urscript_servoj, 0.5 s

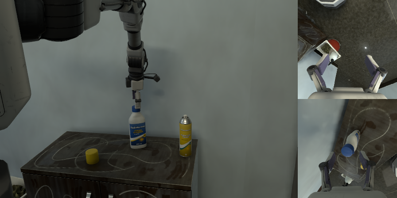R joints 107 49 67 -11 -19 -110, 557 -666 745, 29 -9 -95, -90 33 -30, 68. L joints 132 0 100 0 -31 0, 563 247 906, 0 0 -100, 0 100 0, 96. Torso joints 636. Camera -487 -120 1125, 82 -48 -30, -52 -85 -5
servoj([1.8655, 0.8517, 1.1666, -0.1845, -0.3353, -1.9167]) # right
rq_move(74) # right
servoj([2.3042, 0.0012, 1.7538, -0.0020, -0.5480, 0.0008]) # left
rq_move(0) # left
set_torso([0.636])

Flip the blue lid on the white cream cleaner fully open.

servoj([1.7545, 0.8011, 1.0814, 0.0066, -0.3337, -2.0180]) # right
servoj([2.3053, 0.0014, 1.7557, -0.0020, -0.5469, 0.0006]) # left
